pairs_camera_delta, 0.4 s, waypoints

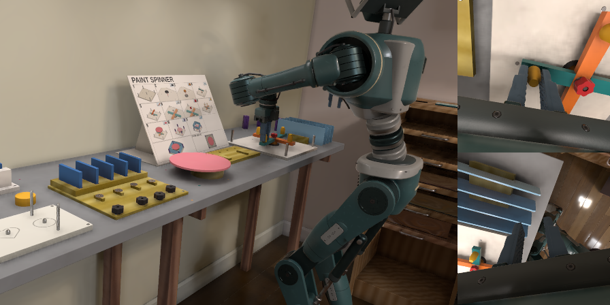R 460 -208 1802, -11 96 26, 99 12 -6, 29. L 140 -59 1615, -6 95 32, 58 -23 78, 18. Base. Camera 389, 10 -96 -25

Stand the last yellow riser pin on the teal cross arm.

R: position x=-1 y=+0 z=+1 rotation rx=-0.1 ry=+0.0 rz=-0.1 | L: position x=+2 y=-4 z=+0 rotation rx=-2.8 ry=-0.7 rz=+1.5 grip=-9 | base forward=+0 left=+1 turn_left=+0.0
